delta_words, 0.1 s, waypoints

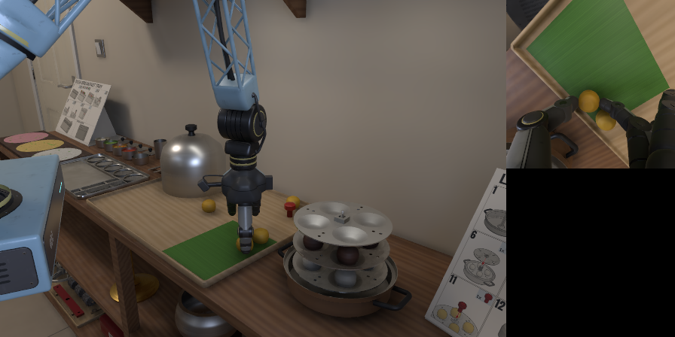R -25 466 826, 0 100 0, -5 0 100, 34, tips 0 -33 176, 30 122 160, 0 24 179, -30 119 162. Camera 1328, 0 34 94, 100 1 0

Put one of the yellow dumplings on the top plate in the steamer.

R right 3 up 24 near 1 tipaway 0 close 17t500506498i500491507m500492497r500494505
